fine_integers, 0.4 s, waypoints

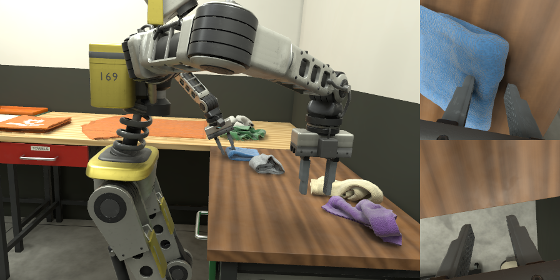R 413 -303 938, 0 0 -100, 100 3 0, 40. L 283 400 832, 43 1 -90, -90 0 -43, 36. Base. Camera 173 -966 1184, 2 97 -22, 100 -1 5
41267,-30256,93836,-21827,-22593,-9,3975,28320,39960,83203,-19758,19686,-4413,3625,0,0,0

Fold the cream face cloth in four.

41260,-30265,93828,-21826,-22593,-15,3975,28781,39710,86817,-20991,20931,-2479,3925,-10,1,0
